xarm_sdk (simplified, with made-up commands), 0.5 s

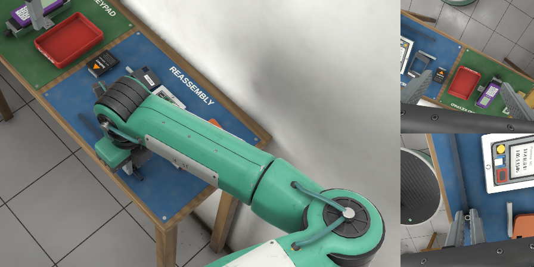R 465 -99 23, 0 0 -100, 96 -29 0, 10. L 532 176 232, 0 0 -100, 0 100 0, 110. Camera 122 -379 919, 46 19 -87, 48 -87 6
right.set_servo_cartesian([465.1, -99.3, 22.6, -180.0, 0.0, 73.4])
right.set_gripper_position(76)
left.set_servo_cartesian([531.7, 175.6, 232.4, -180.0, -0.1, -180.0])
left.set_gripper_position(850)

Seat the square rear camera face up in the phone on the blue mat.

right.set_servo_cartesian([505.8, -89.3, 43.9, -180.1, -0.1, 73.4])
right.set_gripper_position(57)
left.set_servo_cartesian([531.8, 175.7, 232.3, -180.0, -0.1, -180.0])
